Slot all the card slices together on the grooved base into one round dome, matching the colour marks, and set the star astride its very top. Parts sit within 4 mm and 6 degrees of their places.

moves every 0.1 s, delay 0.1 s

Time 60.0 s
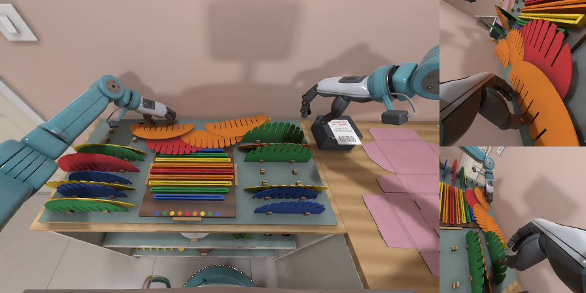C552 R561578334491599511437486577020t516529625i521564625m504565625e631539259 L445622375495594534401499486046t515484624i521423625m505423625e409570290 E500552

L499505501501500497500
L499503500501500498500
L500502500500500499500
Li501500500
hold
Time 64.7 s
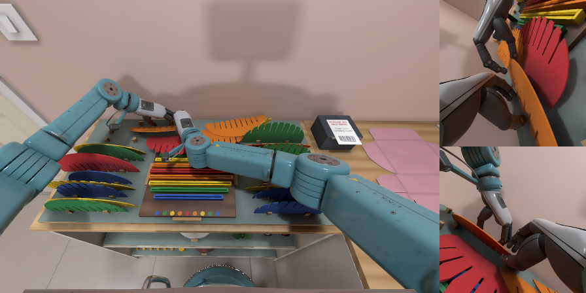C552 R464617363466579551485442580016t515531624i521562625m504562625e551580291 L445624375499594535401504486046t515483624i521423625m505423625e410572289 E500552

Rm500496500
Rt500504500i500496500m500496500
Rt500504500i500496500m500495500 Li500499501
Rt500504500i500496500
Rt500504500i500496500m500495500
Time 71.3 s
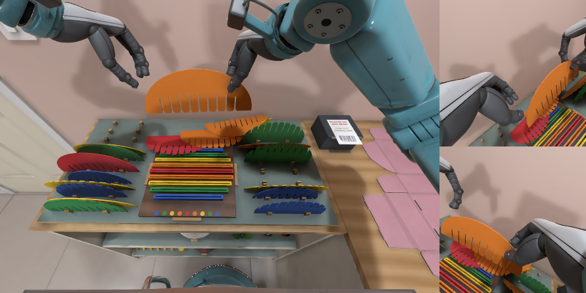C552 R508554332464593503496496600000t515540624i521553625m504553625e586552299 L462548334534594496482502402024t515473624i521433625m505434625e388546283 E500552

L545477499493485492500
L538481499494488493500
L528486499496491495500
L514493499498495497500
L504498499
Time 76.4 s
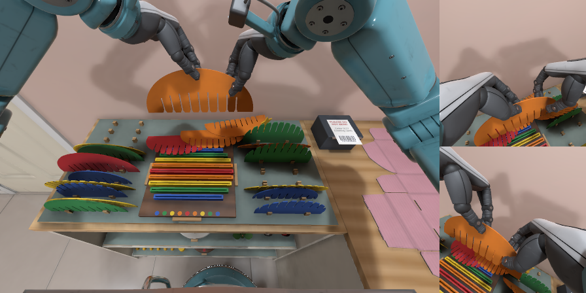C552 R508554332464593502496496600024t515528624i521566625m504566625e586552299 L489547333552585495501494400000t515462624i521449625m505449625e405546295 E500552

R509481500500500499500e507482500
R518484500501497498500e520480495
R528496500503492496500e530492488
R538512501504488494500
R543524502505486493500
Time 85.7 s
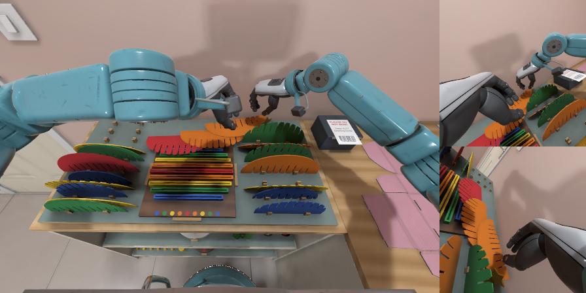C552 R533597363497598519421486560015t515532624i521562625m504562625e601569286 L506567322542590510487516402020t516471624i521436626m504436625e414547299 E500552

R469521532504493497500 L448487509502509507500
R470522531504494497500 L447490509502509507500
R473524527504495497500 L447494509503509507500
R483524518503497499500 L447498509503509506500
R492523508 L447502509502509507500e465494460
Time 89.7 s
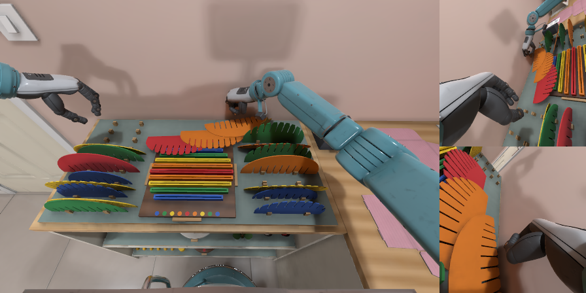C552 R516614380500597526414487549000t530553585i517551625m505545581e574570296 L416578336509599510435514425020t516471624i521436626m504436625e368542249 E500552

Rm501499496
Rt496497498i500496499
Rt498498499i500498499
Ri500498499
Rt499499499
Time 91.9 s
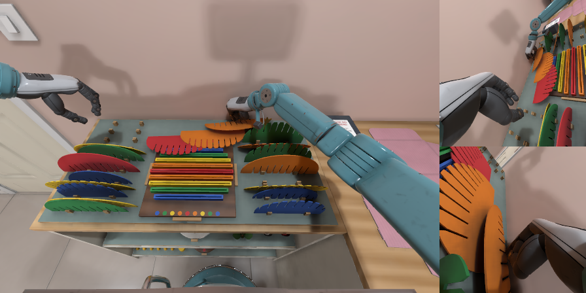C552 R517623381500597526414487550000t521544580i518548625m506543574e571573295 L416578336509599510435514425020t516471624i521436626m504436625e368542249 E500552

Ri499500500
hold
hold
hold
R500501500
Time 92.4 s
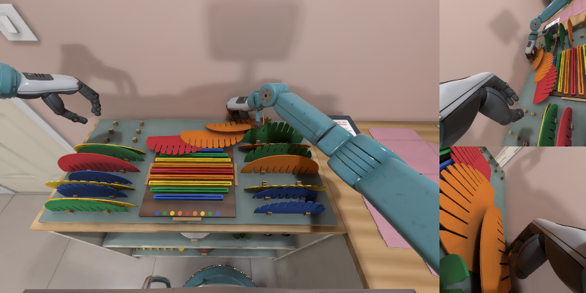C552 R517623381500597526414487550000t521544580i517548624m506543574e571573295 L416578336509599510435514425020t516471624i521436626m504436625e368542249 E500552

hold
R500501500i500501500
hold
hold
hold
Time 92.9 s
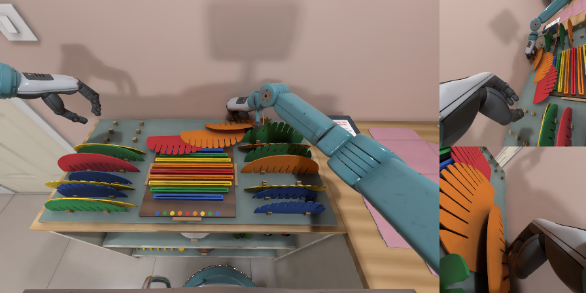C552 R517624381500597526414487550000t521544580i518546624m506543574e571573295 L416578336509599510435514425020t516471624i521436626m504436625e368542249 E500552

L514505503502496500500t500498500i500503499m500501500
Ri499503501 L528511506504492499500t500494499i500505499m500502499
L540516508506489498500t500499500i500502500m500501500
Ri499504501 L546517509507487498500t500496499i500503499m500502499
L550518509507487498500t500501500i500499500m500500501e511514526
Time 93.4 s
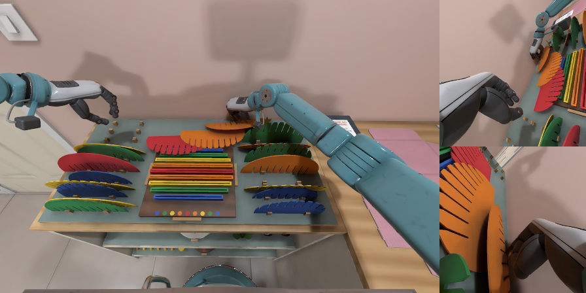C552 R517624381500597526414487550000t521544580i517547624m506543574e571573295 L429583339509598517445519419015t516467624i521439625m504437625e369544252 E500552

Ri499503501 L551518510507486498500i500499500e516518533
Ri499504501 L551518511508486498500t499502501
L550518511508486497500
L549517511508485497500
Ri499504501 L550518511508485498500
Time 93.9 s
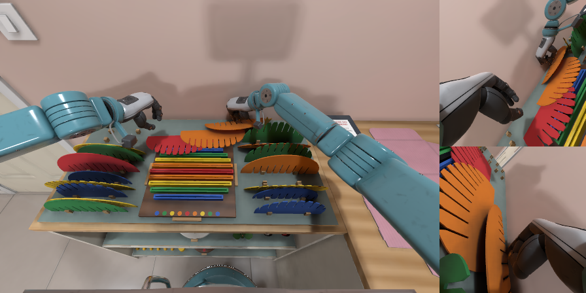C552 R517623380500597526414487550000t521544580i517547624m506543574e571573295 L456592345507595532467532411016t515469624i521438625m504437626e379556269 E500552

L550518511508486498500
Ri499505501 L550518511508486498500e555535528
L550518511508486498500e560531524
L551519511508486498500e563528519
Ri499505501 L551519510508486498500e566524513
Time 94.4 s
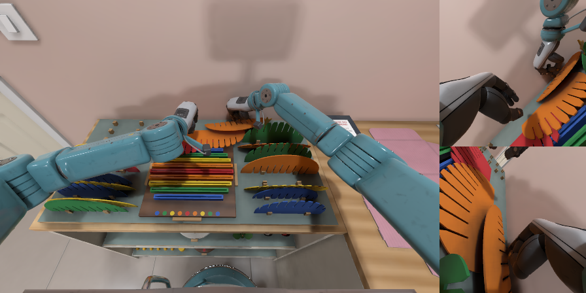C552 R517623381500597526414487550000t521544580i517548625m506543574e571573295 L483602351500589545493545411016t515469624i521438625m504437626e407575285 E500552

L549518510508487498500e565519508
L541515508506489499500e556513503
L530511506504492499500e542507501
Ri499505501 L516505503503496499500
L505502501
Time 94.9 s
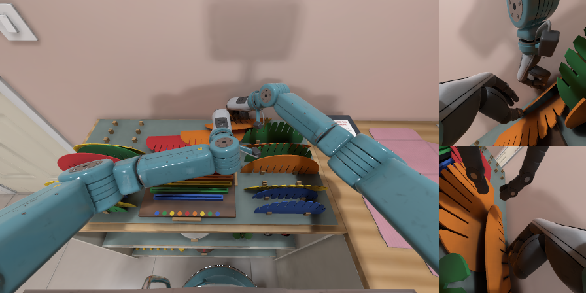C552 R517623380500597526414487550000t521544580i517548625m506543574e571573295 L503609356493584554512554417016t515469624i521438625m504437626e437584289 E500552

hold
Ri499505501
hold
hold
Ri499505501 L503501499501504498500t500501500i500498500
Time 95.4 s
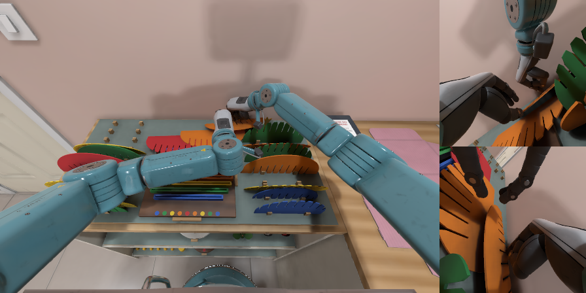C552 R517623381500597526414487550000t521544580i517549625m506543574e571573295 L504610356493584554512555417016t515469624i521438625m504437626e439584289 E500552

L506501498502507496500
L508501497503510495500
Ri499505501 L509501496504512494500
L508502496504510495500
L506501497503507496500
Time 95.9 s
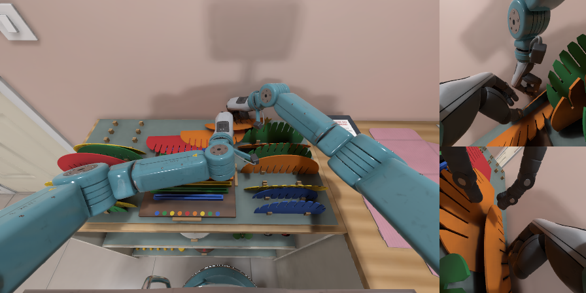C552 R517623380500597526414487550000t521544580i517549625m506543574e571573295 L508610354508581558504558419018t515470624i521436625m504437626e434585288 E500552

L503500499501504498500
L501500500500502499500
hold
Ri499505501
L500501501
Ri499506501 L500505504
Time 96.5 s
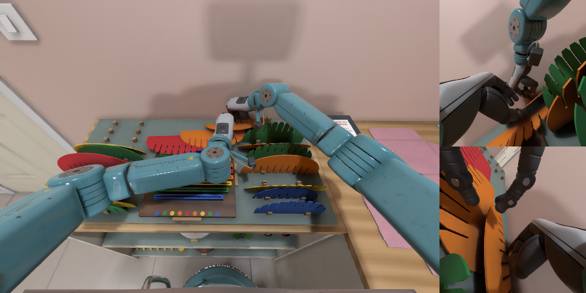C552 R517623380500597526414487550000t521544580i517549625m506543574e571573295 L509610354513580559501559420018t515470624i521436625m504437626e432586287 E500552

L501509507
L501510508
L501509507
L500507508
L501505508
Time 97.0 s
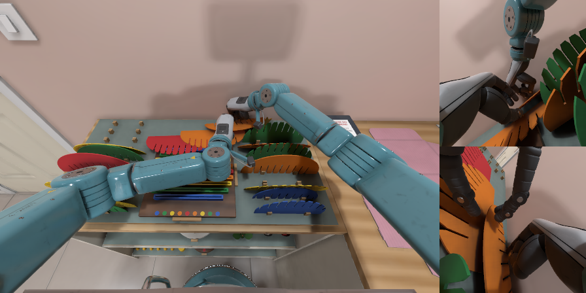C552 R517623380500597526414487550000t521544580i517550625m506543574e571573295 L510614357513580559501559420018t515470624i521436625m504437626e433586287 E500552

L501504509e504496503
Ri499505501 L501504509e504496504
Ri499503501 L501503508
Ri500501500 L501503506
Ri500499500 L500501504
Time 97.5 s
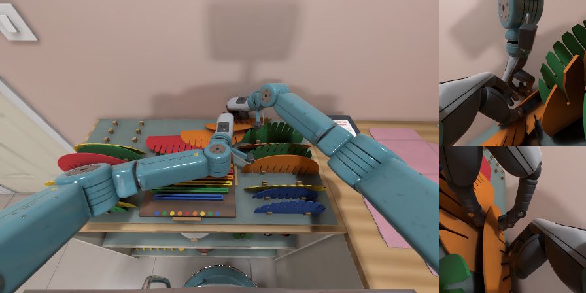C552 R517623380500597526414487550000t521544580i517550625m506543574e571573295 L510617362513580559501559420018t515470624i521436625m504437626e435585288 E500552

hold
Ri500500501 L500500501
Ri500498500
Ri500498499 Lt500497500i500502500m500504499
Ri500497499 Lt500494500i500504500m500506499
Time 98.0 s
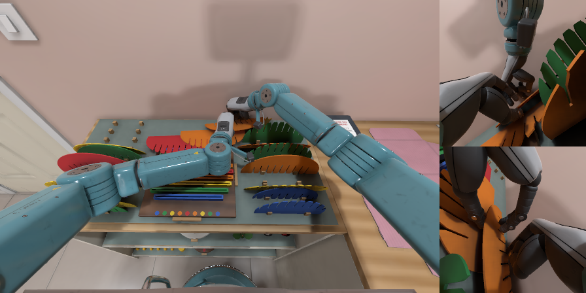C552 R517623380500597526414487550000t521544580i517550625m506543574e571573295 L510617363513580559501559420018t515470624i521436625m504437626e436585288 E500552

Ri500498499 Lm500506500
Ri501497499 Lt500495500i500504500m500505500
Ri500498500 Lt500495500i500504500m500505500
Lt500495500i500504500m500505500
Ri500499500 Lt500495500i500505500m500505500
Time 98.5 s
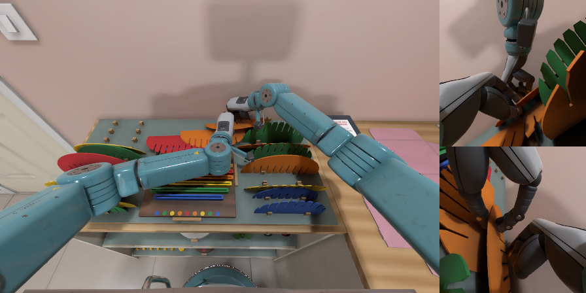C552 R517623380500597526414487550000t521544580i518547624m506543574e571573295 L510617363513580559501559420005t515463625i521441625m504445625e436585288 E500552

Ri500501500 Lt500500499i500505500m500500499
Lt500500499i500505500
Ri500502501 Lt501495499i500501500m500503499
Ri500499500 Lt501490498i500502499m500505499
Ri500499500 Lt501485497i500504498m500506499
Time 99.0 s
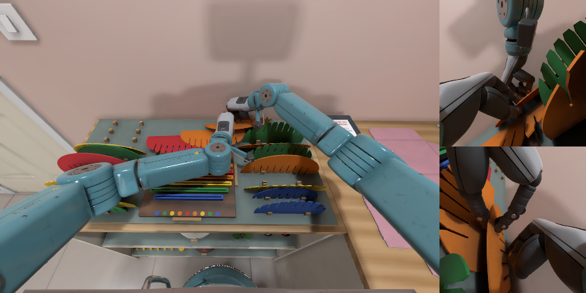C552 R517623380500597526414487550000t521544580i517547624m506543574e571573295 L510617363513580559501560420003t515463625i521446626m504445625e436585288 E500552

Ri500499500 Lt501485496i499506497m500506498
Ri500501500 L500501500t501487496i499507497m501507497
hold
hold
R505490499
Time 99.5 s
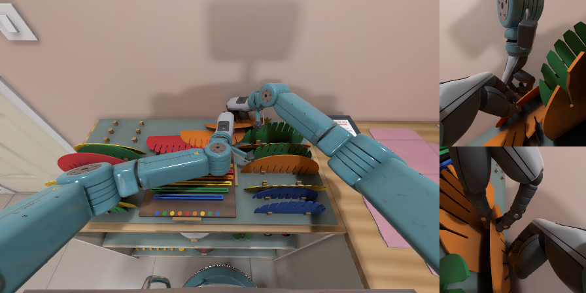C552 R517623381500597526414487550000t521544580i518546624m506543574e571573295 L510617363513579560501560420000t515460625i521445625m504445626e436585288 E500552

R511480498
R514473497
R514470496i500502501
R513465493e524488499
R514464488499502501500
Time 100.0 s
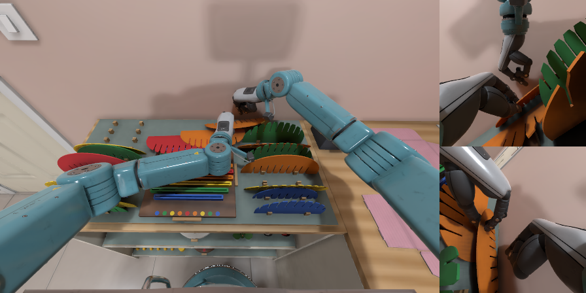C552 R523611379500597526414487550000t521544580i518546624m506543574e579571295 L510617363513579560501560420000t515460625i521445625m505445626e436585288 E500552

R521468479497505502500
R528475470496506503500i499501500
R531479465496507504500
R531479464496508504500
R531479464495508504500
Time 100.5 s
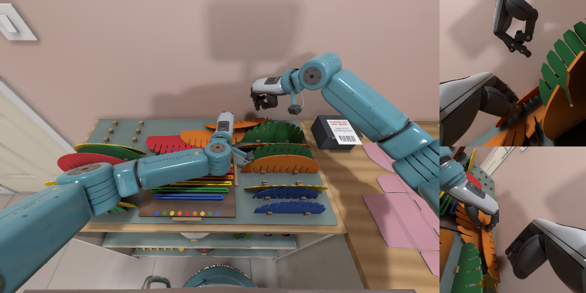C552 R535596365498598522420485559000t521544580i518546624m506543574e597568288 L510617363513579560501560420000t515460625i521445625m505445626e436585288 E500552

R532479465495507504500i500502501
R532479465495507504500
R532480465495508504500 Lt500489496m500508496
R531480464495508504500
R530480466495507503500
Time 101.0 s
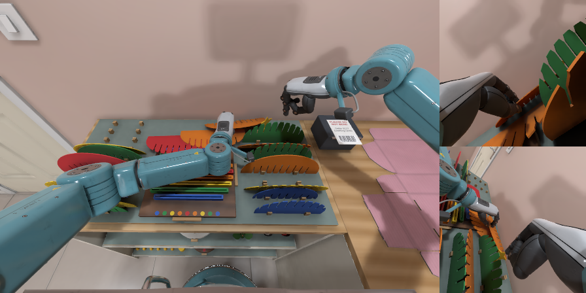C552 R552585346494599515431485570000t521544580i518547624m506543574e617564274 L510617363513579560501560420000t515460625i521445625m504445626e436585288 E500552

R525483472496505503500
R518488480497504502500
R510494489
hold
hold
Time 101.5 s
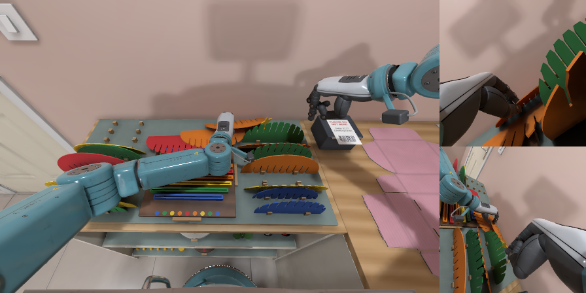C552 R561578334492599511437486576000t521544580i518548624m506543574e627557261 L510617363513579560501560420000t515460625i521446625m504445626e436585288 E500552

hold
R500500500
Ri500501500
Rt500501507i499509502m500500504
Rt498493528i499528505m499505523 Li500506498m500509495
Rt495470543i500547503m498528544
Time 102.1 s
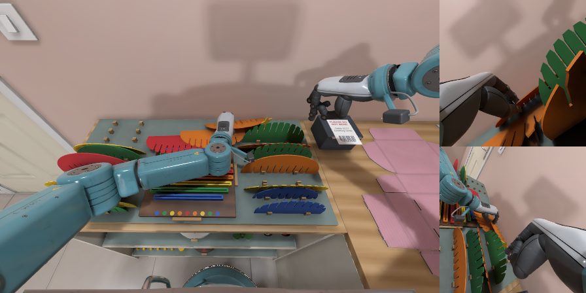C552 R561578334492599511437486576000t521544583i517549625m506543576e627557261 L510617363513579560501560420000t515460625i521446625m504445626e436585288 E500552

Rt495446535i502546500m497552545
Rt496450518i505536495m498553529
Rt499472503m501536509
Rt500489498m501517500
Rt500496499m501510500
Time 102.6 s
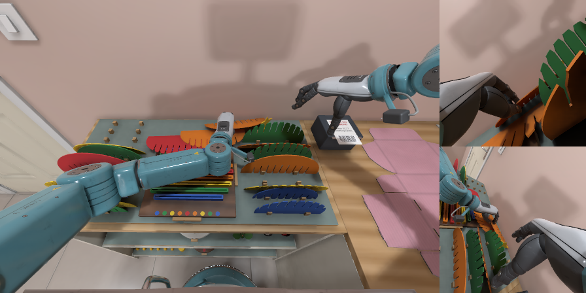C552 R561578334492599511437486576093t515491624i521600626m504598625e627557261 L510617363513579560501560420000t514461625i521446625m503446626e436585288 E500552

hold
Rm500504500
hold
L500500500498499499500
L499493502495499497500
L499486505492498495500
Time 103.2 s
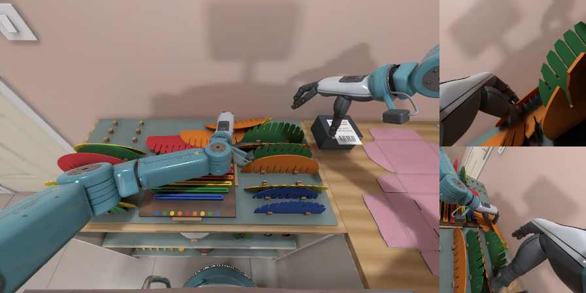C552 R561578334492599511437486576096t515488623i521601626m504607625e627557261 L510617363514580558502559419000t514461625i521446625m503445626e436585288 E500552

L498483511490497494500
L497483515489496494500
L497484518489496495500
L497485518490496496500
L498482512493497497500e504485510
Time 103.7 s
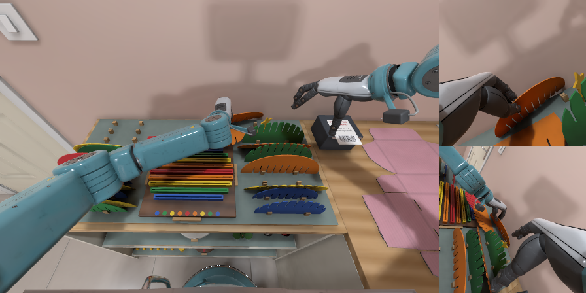C552 R561578334492599511437486576096t515488623i521601626m504607625e627557261 L509609369519588544512542410000t515460624i521446625m503448625e437580292 E500552

Re501496499 L499479504495498498500e501486508
L500477497e499489506
L501477494500499499500
L500486495
L500495498500500500500
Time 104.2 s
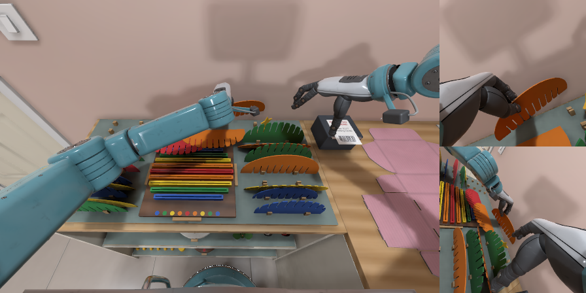C552 R562578334492599511437486576096t515488623i521601626m504607625e628556261 L509598369520590539516537408000t515459624i521446625m503448625e437574296 E500552

hold
hold
L485500501499501500500
L468500503497502500500
L454500504496504499500e457497494
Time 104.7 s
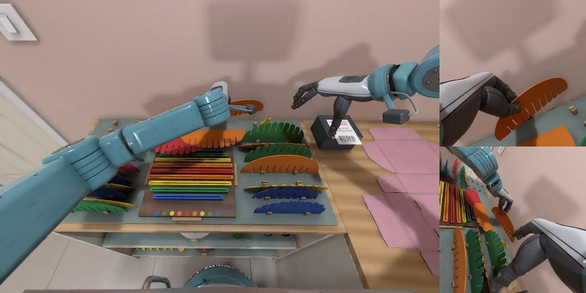C552 R561578334492599511437486576096t515488623i521601626m504607625e627556261 L505597369520590538515536408000t515459624i521446625m503448625e435574296 E500552

L448500504496504499500e451494491
L445499504496504499500e451492488
L445499504496505499500e453491486
L445500503496505499500e456489484
L444500504495504499500
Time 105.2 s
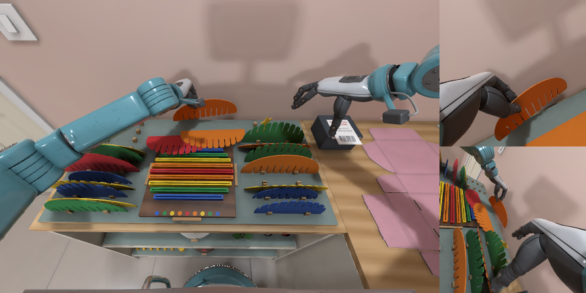C552 R561578334492599511437486576096t515488623i521601626m504607625e628556261 L477597371525592529508528404000t515459624i521446625m503448625e411571290 E500552

L444500504495504500500
L444501504496504500500
L445502504496505499500
L444502504495505499500
L444501504495504499500
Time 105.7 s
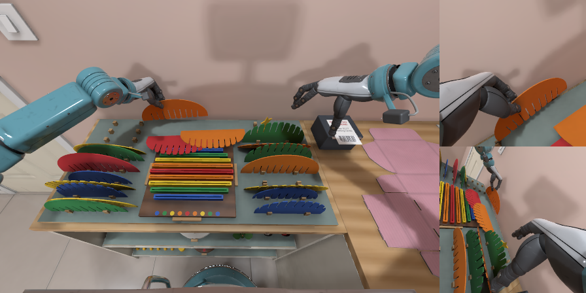C552 R562578334492599511437486576096t515488623i521601626m504607625e628556261 L448598373528594520500520402000t515459624i521446625m503448625e393564281 E500552

L445502504495504499500e484485489
L445503504496504499500
L445503504496504500500
L445504504496505500500
L447503504496505500500
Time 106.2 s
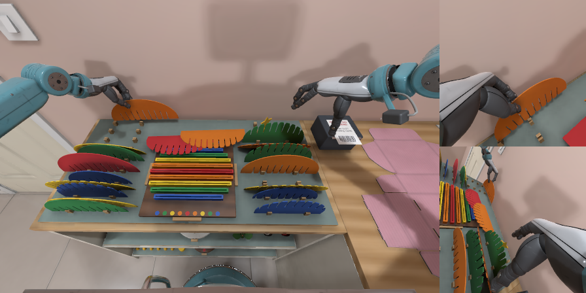C552 R562578334492599511437486576096t515488623i521601626m504607625e628556261 L418599375530595510493512401000t515459624i521446625m503448625e385558276 E500552

L456502503496504500500
L469501502497503500500
L483501501
hold
Lt500491497i499507497m501506497
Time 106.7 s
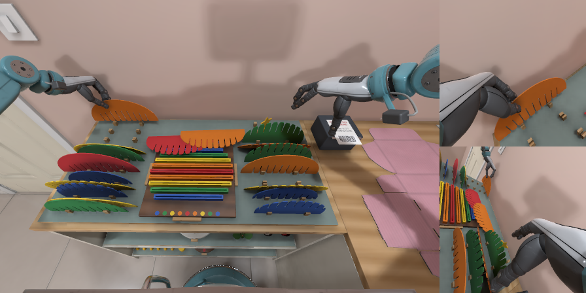C552 R561578334492599511437486576096t515488623i521601626m504607625e628556261 L401600376531595504488508401000t515459624i521446625m503448625e387557279 E500552

hold
hold
L499502501
L498504501500501499500
L499504500
L500504500
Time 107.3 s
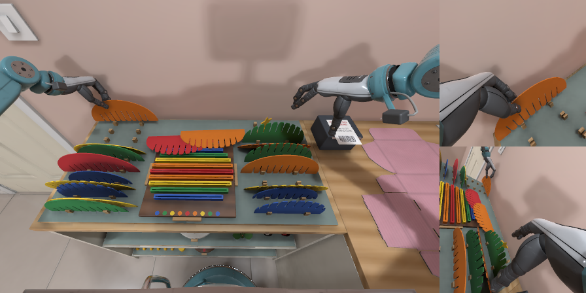C552 R561578334492599511437486576096t515488623i521601626m504607625e628556261 L400601376531595503487508401000t515459624i521446625m504448625e388557280 E500552

L500504500
L500505500
L500506500
L501507501
L500508501
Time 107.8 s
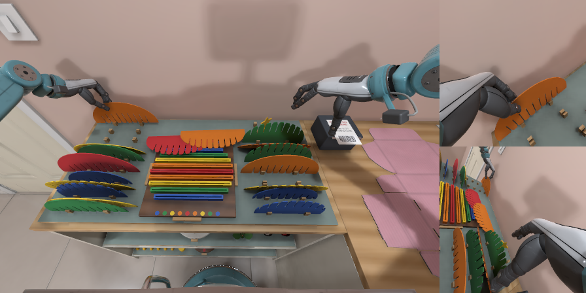C552 R561578334492599511437486576096t515488623i521601626m504607625e628556261 L400604376532595503487508401000t515459624i521446625m504448625e389558280 E500552

L500507500
L500505499
hold
hold
R490500509501496499500t500505501i500498499m500494500 Lt500495499i500503499m501503499
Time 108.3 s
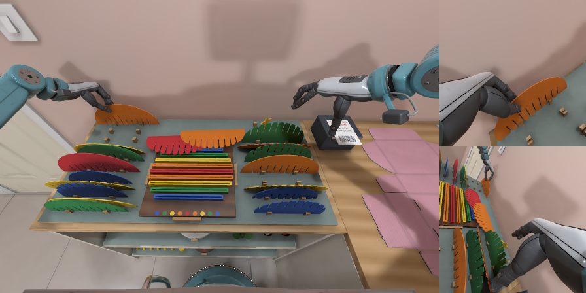C552 R561578334492599511437486576096t515488623i521601626m504607625e628556261 L400606376532595504487508401000t515459624i521446625m504448625e389559280 E500552

R478500518501492498500t500511501i500492499m500488500 Lt499500500i500500501m500501500
R468502525502488496500t500513501i500491500m500488500 Lt500501500i500499500m500499500
R464505529503485495500t500506500i500496499m500490500 L499500500t500502500i500499500m500498500
R462510531503484495500t500505500i500497500 L495488498t500502499i500498499m500498499
R462515530503485495500t500503500i500496500m500499500 L493473495500502501500t500503500i500497500m500497500
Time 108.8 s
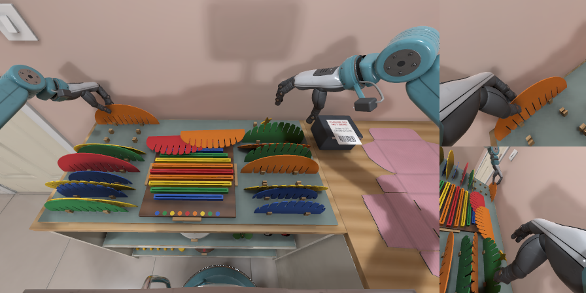C552 R550579344494599512424488564079t515500624i521593625m504594625e617561275 L400606376532595503487508401000t515461625i521444626m504446625e389559280 E500552

R464520528504486495500t500509501i500493501m500498500 L500466483502506503500t500509500i500491500m500491500
R466525526504486495500t500501500i500499500 L510468470504511506500i500489499m500489500e471486470
R469530524503487496500 L516474461505515507500i500494500m500492500
R471535523503489496500 L520478458505517507500i500499500m500497500
R473537522503490496500t500499500 L522480457505517507500
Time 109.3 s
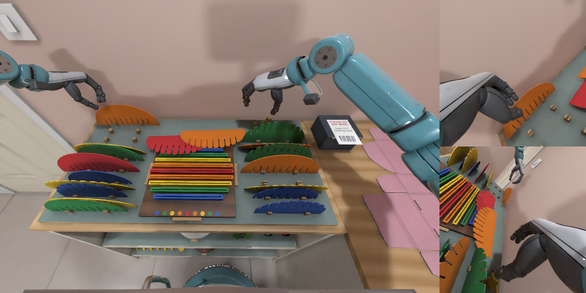C552 R531591359500599516409493541071t515504625i521589625m504591625e597564290 L402591365524597504473511405020t515469625i521434625m504435625e379553269 E500552

R475538520503490497500 L522480457505517507500
R477538518502490497500 L522481457505517507500
R480538516502492497500 L521481459505517507500
R487533511502495498500 L518485465504514506500
R495526505 L514488474503510504500
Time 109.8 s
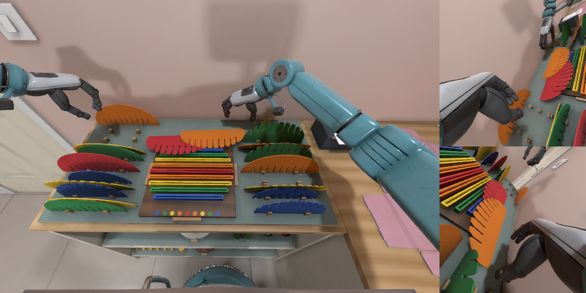C552 R518611369502598520403497524072t515503625i521590625m504591625e578568296 L413581343512599509444514419020t515470625i521436625m504436625e370546253 E500552

R499515501 L508494486501506502500
L503498495
hold
hold
R500506500
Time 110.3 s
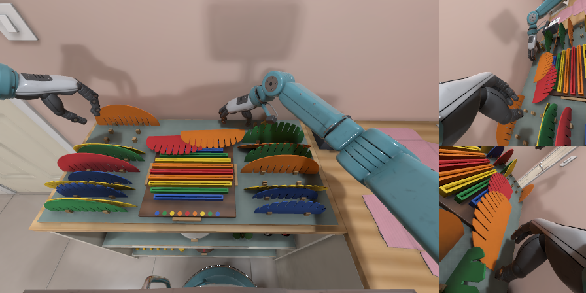C552 R517618370503598521402498522072t515503625i521590625m505591625e574570296 L416578336509599510435514425020t515470625i521436625m504436625e368544249 E500552

R500511500
R500512500
R500510500
R500508500
R499506500
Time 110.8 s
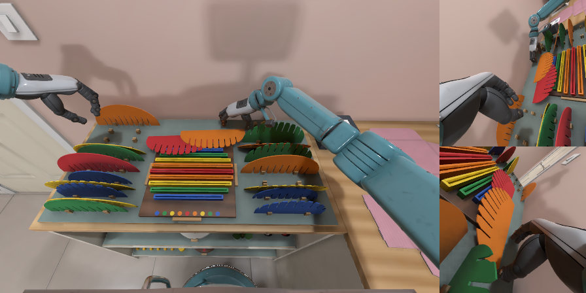C552 R517622371503598521403498522072t515503625i521590625m505591625e573572296 L416578336509599510436514425020t515470625i521436625m504436625e368544249 E500552

R495504496
R491502492
R489500490
R488500491
R488499491500501499500e501499500
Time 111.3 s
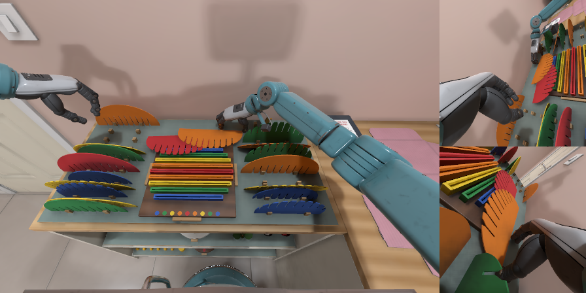C552 R513624368503598521403498522072t515503625i521590625m505591625e573574295 L416578336509599510436514425020t515470625i521436625m504436625e368544249 E500552

R487499491500501498500
R489497491
R490498491499499501500
R492497492
R490497491500499502500
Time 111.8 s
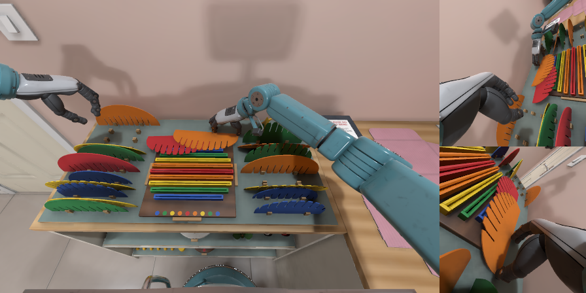C552 R508623363504598521403499523072t515503625i521590625m505591625e573574294 L416578336509599510436514425020t515470625i521436625m504436625e368544249 E500552

R489497491
R489497491500500500500
R488497491
R488497490
R488497490
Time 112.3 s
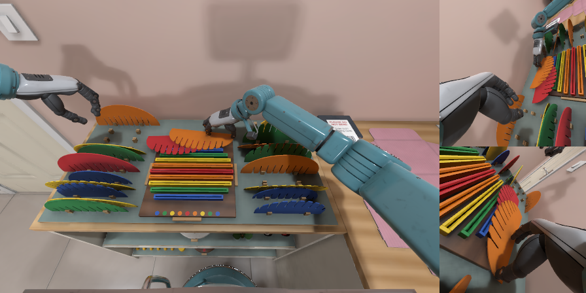C552 R502622359503598521403498522072t515503625i521590625m505591625e573575294 L416578336509599510436514425020t515470625i521436625m504436625e368544249 E500552

R489497491
R489498491
R490498491
R495496495
R499493499
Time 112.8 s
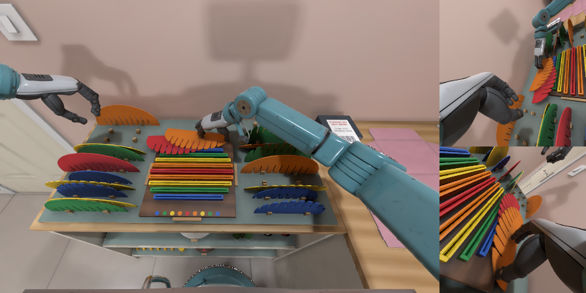C552 R496620354503598521403498522073t515503625i521590625m505591625e572576293 L416578336509599510436514425020t515470625i521436625m504436625e368544249 E500552

R503487503
R505484504
R504488504
hold
hold
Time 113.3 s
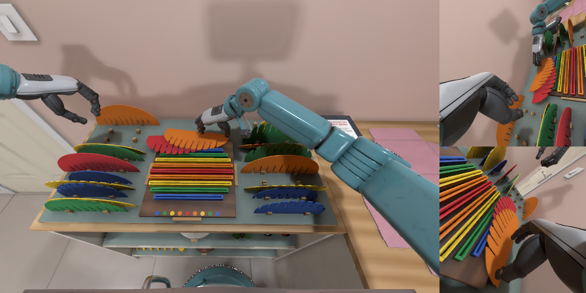C552 R497615354503598521403498522072t515503625i521590625m505591625e573574295 L416578336509599510436514425020t515470625i521436625m504436625e368544249 E500552

hold
R493501505505500499500t500505500i500494500m500494500
R486503511511500498500t500510500i500489500m500489500
R480504516515500498500t500501500i500498500m499500500
R477505519518500497500t500505500i500497500m500499500
